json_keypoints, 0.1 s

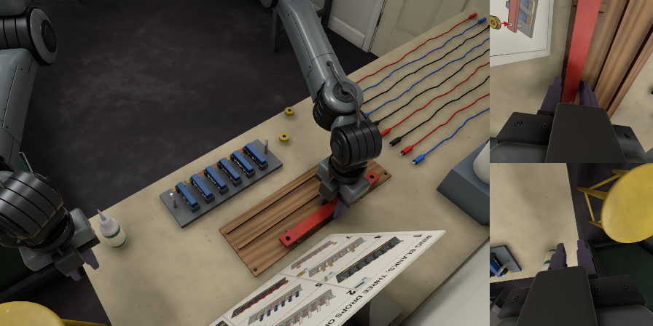R 405 -312 103, 0 0 -100, 14 -99 0, 22. L 482 180 27, 0 0 -100, -99 -15 0, 34. Base. Camera 747 -177 710, -53 28 -80, 47 88 0
{"right": {"points": [405.8, -312.7, 223.3, 402.3, -291.7, 103.4, 408.3, -333.1, 103.3]}, "left": {"points": [482.0, 179.9, 147.3, 455.8, 175.9, 27.2, 509.1, 183.8, 27.4]}, "base": [0.0, 0.0, 0.000]}

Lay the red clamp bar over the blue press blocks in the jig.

{"right": {"points": [405.6, -312.5, 223.4, 402.2, -291.5, 103.4, 408.2, -332.9, 103.3]}, "left": {"points": [482.1, 180.1, 147.4, 472.6, 178.6, 27.3, 492.4, 181.5, 27.4]}, "base": [-0.2, 0.2, 0.000]}
